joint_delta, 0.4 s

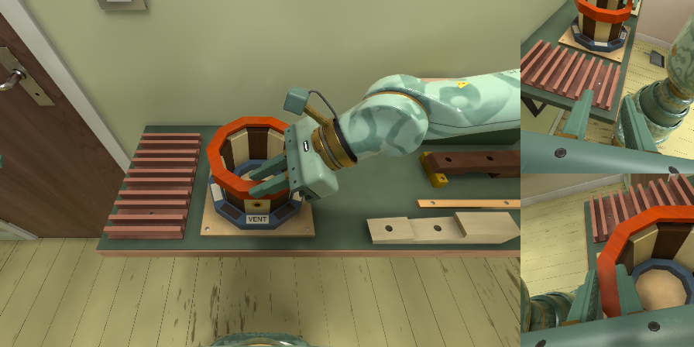R joints 109 42 -110 129 -92 30 -19, 368 3 146, -1 76 -65, 100 2 0, 21. L joints 124 102 -113 105 -69 100 -112, 353 391 198, 11 -83 -55, -99 -13 0, 34. Torso joints 306. Base. Head 0 54. Camera 152 0 472, 59 0 -81, 0 -100 0

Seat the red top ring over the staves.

R489497492496484491507479 B500500500 E500500
